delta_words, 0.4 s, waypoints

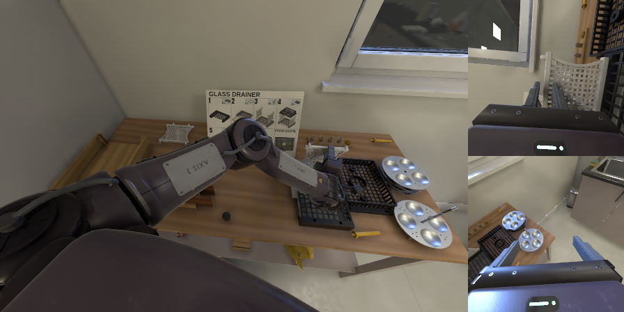R 602 309 21, 61 64 47, 62 -1 -79, 110. L 356 501 432, 36 0 93, 0 100 0, 25. Base. Head 27 50. Camera 666, 0 77 64, 100 0 0

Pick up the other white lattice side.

R right 0 L left 16 near 39 tipaway 0 open 9 B500500500
